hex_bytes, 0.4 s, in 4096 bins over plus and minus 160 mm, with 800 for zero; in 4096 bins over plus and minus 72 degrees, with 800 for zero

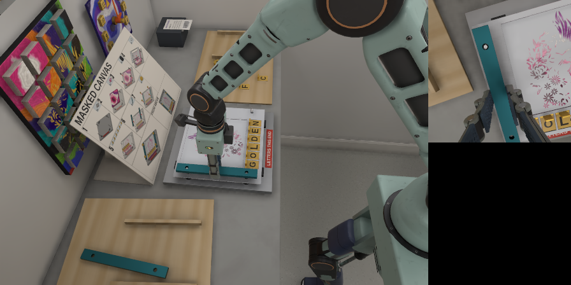R -39 721 479, 0 100 0, 13 0 99, 25. Base. Camera 799, -5 78 62, 100 6 0

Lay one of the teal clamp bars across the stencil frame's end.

7FE7FD872800800800E07800800800
